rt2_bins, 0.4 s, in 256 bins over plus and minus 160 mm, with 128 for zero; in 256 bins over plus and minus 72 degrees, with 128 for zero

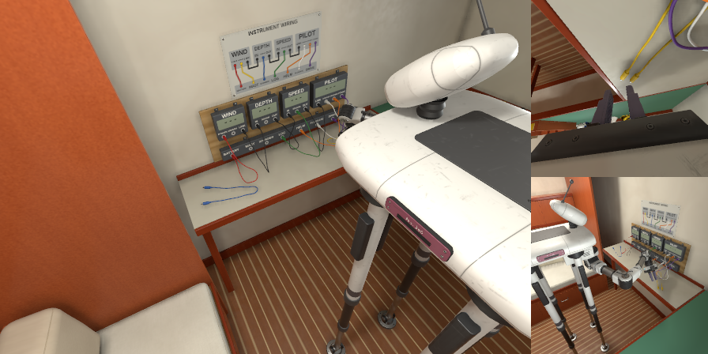R 637 -317 875, -7 -62 -78, 99 -10 -1, 25. Base. Camera -185 524 1705, 69 -24 -68, -42 -90 -11

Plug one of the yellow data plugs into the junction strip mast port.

0 146 112 108 128 127 118 198 128 128 128
